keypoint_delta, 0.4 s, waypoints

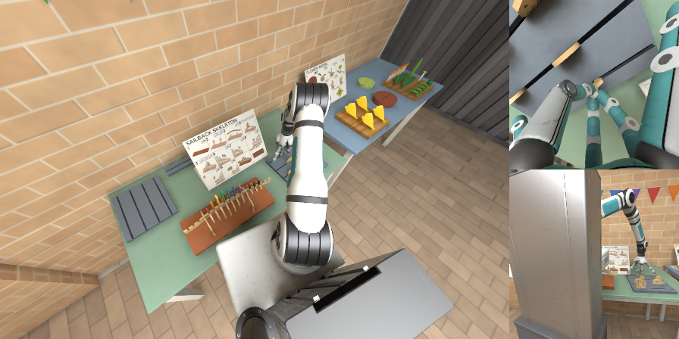R 171 855 716, 0 100 0, -62 0 78, 4, tips 0 -11 146, 111 -36 131, 6 7 147, -6 7 148, -112 -36 130. Base. Camera 913, 0 83 56, 100 0 0

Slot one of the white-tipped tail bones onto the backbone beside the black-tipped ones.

R500482500497500503503500496t500514492i490503509m491490491r509489491l511504509 B500500500
